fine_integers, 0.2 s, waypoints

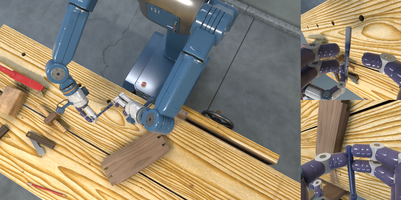R 695 -19 130, 30 61 -73, -9 -75 -66, 3, tips 0 -12 129, 12 8 130, -12 9 130. L 604 51 154, -4 -69 -72, 32 68 -67, 27, tips 0 23 130, 12 -22 131, -12 -22 131. Camera 744 257 1040, -24 -13 -96, -49 87 0
69494,-1923,12961,-24065,2431,-3325,302,0,-1161,12900,1151,838,13042,-1151,864,13038,60433,5131,15354,4802,27987,-11367,2713,0,2256,12978,1151,-2155,13060,-1152,-2180,13053

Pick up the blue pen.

69944,-1006,13063,-23848,2278,-3530,0,0,-782,12699,1152,505,12893,-1152,538,12884,60406,4744,14946,4794,27969,-11383,2668,0,2327,12941,1152,-2145,13121,-1151,-2141,13021
